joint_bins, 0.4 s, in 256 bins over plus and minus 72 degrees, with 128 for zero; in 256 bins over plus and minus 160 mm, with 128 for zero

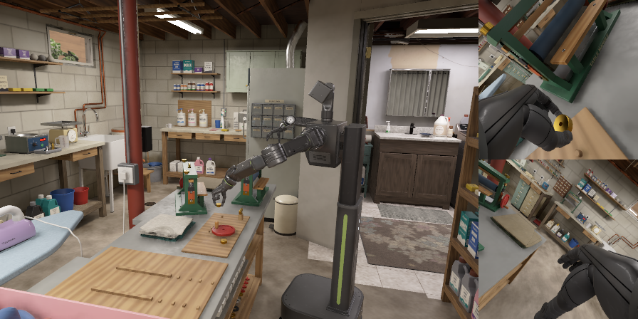R joints 86 82 -81 90 105 -50 -16, 544 -436 301, 14 13 -98, 93 32 17, 80, tips 13 -7 104, 17 86 105, 3 85 105, -11 86 102, -23 85 87. L joints 62 78 -91 102 40 -41 66, 492 422 75, 0 0 -100, -97 -25 0, 14, tips 13 -20 104, 13 -56 105, 5 -37 53, -8 -35 47, -18 -35 43. Torso joints 771. Base. Camera -395 1860 667, 46 -86 -20, -88 -47 2

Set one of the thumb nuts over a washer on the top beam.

128 128 128 128 128 128 128 255 128 128 128 128 128 128 128 128 128 128 128 128 128 128 128 147 123 127 147 136 92 118 0 128 128 128 128 128 128 128 127 127 128 128 128 128 128 128 129 128 128 128
